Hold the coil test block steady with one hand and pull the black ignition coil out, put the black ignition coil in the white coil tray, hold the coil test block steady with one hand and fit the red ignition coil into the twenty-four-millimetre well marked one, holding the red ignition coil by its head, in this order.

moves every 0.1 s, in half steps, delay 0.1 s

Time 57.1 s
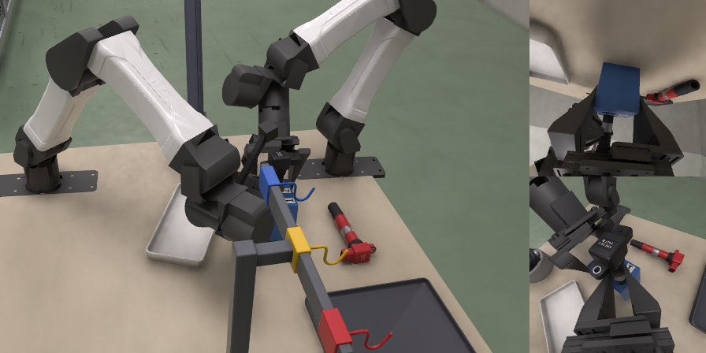C536 R519639440560549563579477443021 L517663452509575435600496509060

R477300531566472439500 L523562624574516492500
R476290528573470435500 L523560624574518492490
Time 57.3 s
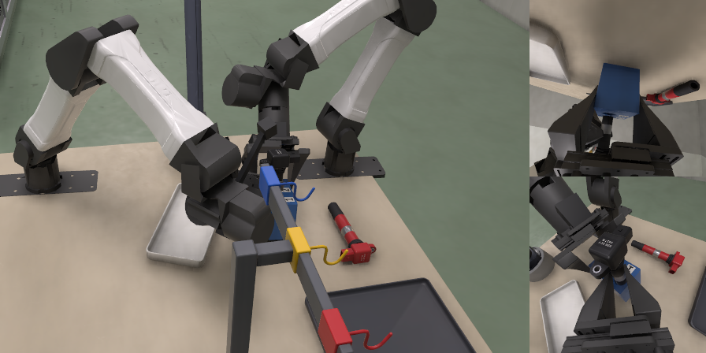C536 R519637441560549563579475445021 L517663452509575435599496510060

R475292526576472436500
R476296523575474439500 L522558623573520491500
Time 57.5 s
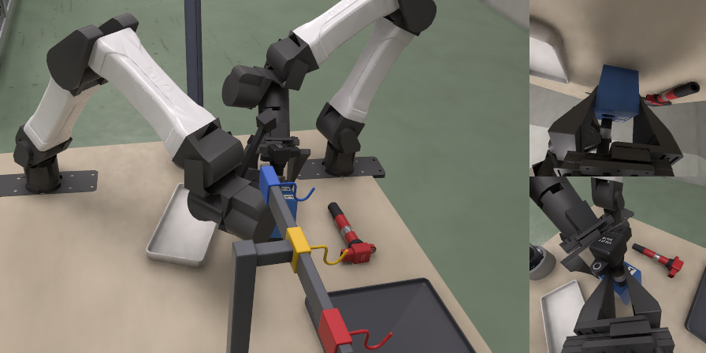C536 R519635441560548564580473446021 L517663452509575435599497510060

R477308520567476451500 L514548602561522492500
R478316518558480463500 L504538581548522494500
